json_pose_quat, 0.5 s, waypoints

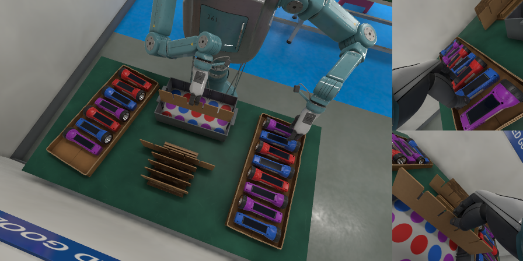R 473 6 944, 15 -5 -99, 99 2 15, 0, tips 16 40 124, 22 52 125, 5 53 125. L 440 421 885, 0 0 -100, -100 4 0, 28, tips 15 -17 124, 15 -76 125, 6 -43 75. Base. Camera 871 116 1642, -37 -9 -93, -33 94 5
{"right": {"position": [0.473, 0.006, 0.944], "rotation": [0.073, 0.700, 0.709, 0.033], "gripper": 0.000, "thumb": [0.016, 0.040, 0.124], "index": [0.022, 0.052, 0.125], "middle": [0.005, 0.053, 0.125]}, "left": {"position": [0.440, 0.421, 0.885], "rotation": [0.000, -0.692, 0.721, 0.002], "gripper": 0.028, "thumb": [0.015, -0.017, 0.124], "index": [0.015, -0.076, 0.125], "middle": [0.006, -0.043, 0.075]}, "base": [0.000, 0.000, 0.000]}

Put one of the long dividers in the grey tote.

{"right": {"position": [0.473, 0.006, 0.922], "rotation": [0.073, 0.700, 0.710, 0.034], "thumb": [0.017, 0.054, 0.118], "index": [0.020, 0.043, 0.122], "middle": [0.004, 0.049, 0.123]}, "left": {"position": [0.439, 0.421, 0.885], "index": [0.016, -0.076, 0.125]}}
